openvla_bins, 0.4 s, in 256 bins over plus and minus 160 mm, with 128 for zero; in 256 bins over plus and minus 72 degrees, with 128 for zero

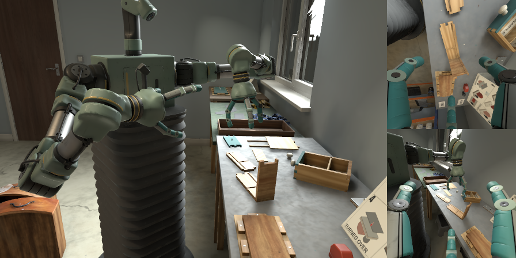R -46 -65 730, 59 -12 80, 72 52 -46, 142, tips 0 -82 147, 71 41 147, -71 41 147. L 198 -24 988, 15 98 14, 85 -20 49, 117, tips 0 67 147, 58 -33 147, -58 -33 147. Base. Camera 1365, 1 -95 -31

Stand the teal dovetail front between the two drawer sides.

128 128 128 128 128 128 255 128 128 128 128 128 128 128 128 128 128 128 128 128 128 128 211 128 128 128 128 128 128 128 128 128 58 179 121
